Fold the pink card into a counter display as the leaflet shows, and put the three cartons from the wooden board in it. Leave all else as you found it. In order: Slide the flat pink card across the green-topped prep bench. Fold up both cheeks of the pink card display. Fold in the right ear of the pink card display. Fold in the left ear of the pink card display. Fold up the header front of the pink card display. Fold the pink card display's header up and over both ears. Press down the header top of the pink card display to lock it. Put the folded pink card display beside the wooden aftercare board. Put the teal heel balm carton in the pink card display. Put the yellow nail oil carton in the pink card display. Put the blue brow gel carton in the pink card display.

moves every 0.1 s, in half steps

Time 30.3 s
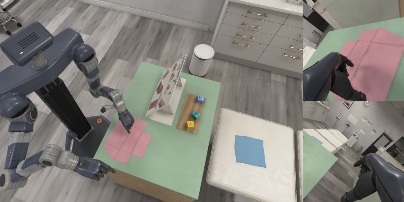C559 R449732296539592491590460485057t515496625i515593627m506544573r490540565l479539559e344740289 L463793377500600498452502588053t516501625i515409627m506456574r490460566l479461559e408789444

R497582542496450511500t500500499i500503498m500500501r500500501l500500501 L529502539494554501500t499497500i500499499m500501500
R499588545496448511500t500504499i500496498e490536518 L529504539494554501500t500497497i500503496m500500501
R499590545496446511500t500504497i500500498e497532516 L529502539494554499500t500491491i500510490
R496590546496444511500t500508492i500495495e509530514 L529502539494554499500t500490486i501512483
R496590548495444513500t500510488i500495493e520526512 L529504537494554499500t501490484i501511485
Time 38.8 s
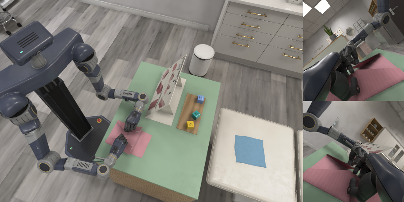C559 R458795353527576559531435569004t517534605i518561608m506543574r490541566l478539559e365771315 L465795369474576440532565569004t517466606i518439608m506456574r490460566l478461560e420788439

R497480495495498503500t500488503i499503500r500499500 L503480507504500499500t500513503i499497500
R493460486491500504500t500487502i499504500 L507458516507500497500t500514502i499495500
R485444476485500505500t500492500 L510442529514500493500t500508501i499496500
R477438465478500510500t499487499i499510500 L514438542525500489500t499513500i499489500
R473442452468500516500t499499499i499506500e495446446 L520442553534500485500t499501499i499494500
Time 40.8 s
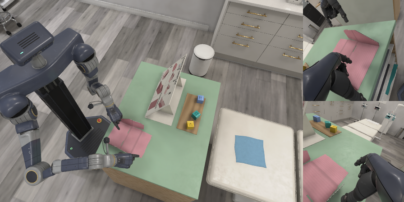C559 R471778325511592538599493489061t515495625i515599625m506543574r490540566l478539559e365750296 L444789383496600506445493583071t515511623i515396624m506456574r490460566l478461560e401788450

R524498485507542516500t500497500i500501500 L500548502
R517498489505532513500t500496499i500504499 L500538502
R509498494503520507500 L500528502
R505500497502510502500 L500516502
hold
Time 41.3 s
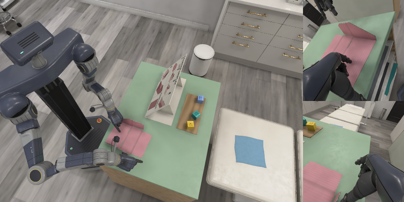C559 R477778321513591539591505459070t515488623i515604624m506543574r490540566l478539559e370747296 L444799383496600505445494583072t515512623i515395624m506456574r490460566l478461560e393786456

L500508502i501500500
L500508502i501500500
hold
hold
hold
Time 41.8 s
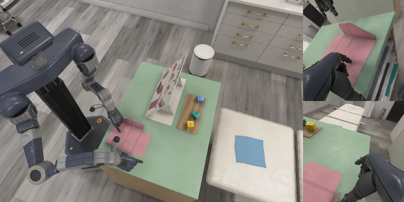C559 R477778321513591539591505459071t515488623i515604624m506543574r490540566l478539559e370747296 L444799383497600504445495583072t515512623i515395623m506456574r490460566l478461560e392785456

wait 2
Li501500500
Li501501500
Li501502500
Li501504501
Li501505502
Li501507503
Li501509503
Li501510503
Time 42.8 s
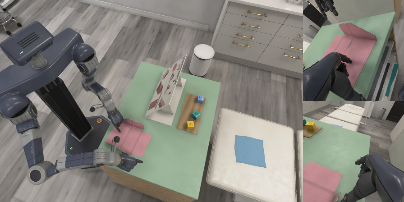C559 R477778321513591539591505459071t515488623i515604624m506543574r490540566l478539559e370747296 L444799382497600504445495583071t515512623i515396624m506456574r490460566l478461560e392785456

Li501510502
Li501511502
R498500498 L496508501
R499500485 L497508487i501512503
R497498473 L496508471
R498498463 L493510456
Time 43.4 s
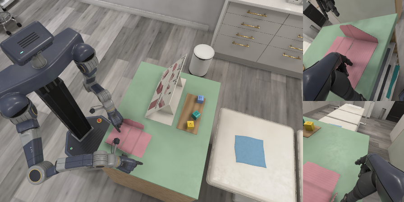C559 R477778318513591539591505459071t515488623i515604624m506543574r490540566l478539559e370747296 L445798379498600504444496583066t515512623i514406626m506456574r490460566l478461560e396786454

R500500453 L493512445
R500500451500502500500e497488493 L494514442505502503500i504499500
R500500453 L493514445i504495500
R498500459 L493514456i504492499
R498500469 L494514468i504491499
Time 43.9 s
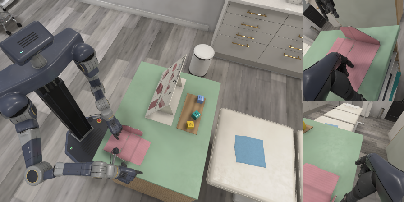C559 R477778306513591539591505459071t515488623i515604624m506543574r490540566l478539559e369745295 L444798365498600504444496583063t515513623i515412627m506456574r490460566l478461560e409788446

R497498483 L495514485i503491499
R499498496 Li503491499
L496514501
Li502495499
Li502495499
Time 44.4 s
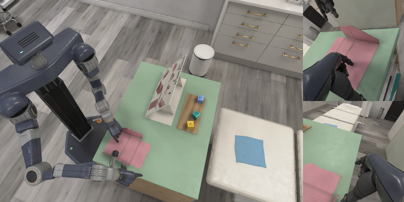C559 R476778303513591539591505458071t515488623i515604624m506543574r490540566l478539559e368745295 L444798363498600503444496583067t515513623i517405626m506456574r490460566l478461560e411789445

hold
R500502498 Li501495499
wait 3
Li501495499
R500500500
hold
Li500496499
hold
Li500497500
Li500498500
Li501498500
hold
Li501497500
hold
